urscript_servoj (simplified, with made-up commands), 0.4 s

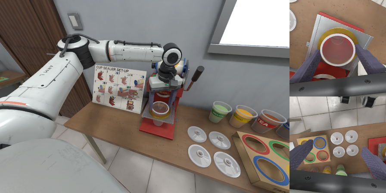R joints 155 26 -125 81 -36 102 -138, 405 -174 436, 0 0 -100, 0 100 0, 128. L joints 109 37 -103 95 100 -89 103, 493 190 180, 6 7 -100, -72 69 1, 91. Torso joints 298. Base. Head 34 37. Camera 142 49 521, 66 45 -60, 56 -83 0
right: servoj([2.7036, 0.4500, -2.1843, 1.4131, -0.6259, 1.7761, -2.4022])
right: rq_move(0)
left: servoj([1.9093, 0.6427, -1.7958, 1.6665, 1.7482, -1.5553, 1.7929])
left: rq_move(74)
set_torso([0.298])
set_base([0.000, 0.000, 0.0000])
set_head([0.5990, 0.6480])

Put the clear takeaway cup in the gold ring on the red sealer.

left: servoj([1.8904, 0.6455, -1.8018, 1.6752, 1.7304, -1.5378, 1.8004])
left: rq_move(32)
set_base([0.000, 0.000, -0.0003])
